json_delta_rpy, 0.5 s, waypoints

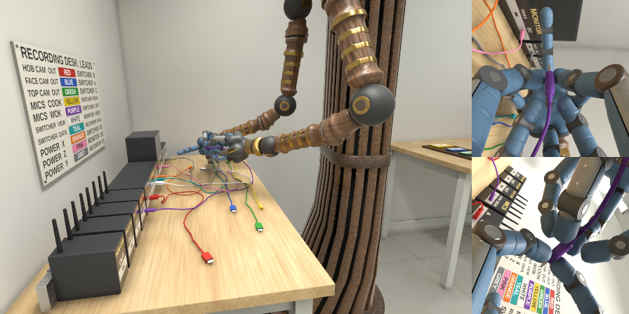R 504 -23 165, 2 100 7, 14 -7 99, 6, tips 0 -12 162, 128 -1 172, 0 13 162, -119 0 176. L 469 -21 171, 85 -51 -12, 43 56 71, 30, tips 0 25 179, 25 0 179, 0 -25 179, -25 0 179. Base. Camera 303 1178 436, 6 -97 -25, -100 -5 -3

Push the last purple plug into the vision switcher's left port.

{"right": {"position": {"x": -0.3, "y": 0.1, "z": 0.2}, "rotation": {"roll": -0.1, "pitch": -0.1, "yaw": -0.1}, "grip": 0.00, "thumb": {"thumb_x": 0.0, "thumb_y": 5.1, "thumb_z": -3.8}, "index": {"index_x": 1.3, "index_y": 0.1, "index_z": -0.9}, "middle": {"middle_x": -0.3, "middle_y": -8.9, "middle_z": -6.3}, "ring": {"ring_x": 0.2, "ring_y": 0.0, "ring_z": 0.1}}, "left": {"position": {"x": 9.1, "y": -5.1, "z": -0.7}, "rotation": {"roll": 0.0, "pitch": 0.1, "yaw": 0.0}, "grip": 0.12, "thumb": {"thumb_x": 0.0, "thumb_y": -5.0, "thumb_z": -1.0}, "index": {"index_x": -4.0, "index_y": 0.0, "index_z": 0.0}, "middle": {"middle_x": 0.0, "middle_y": 4.0, "middle_z": 0.0}, "ring": {"ring_x": 4.0, "ring_y": 0.0, "ring_z": 0.0}}}
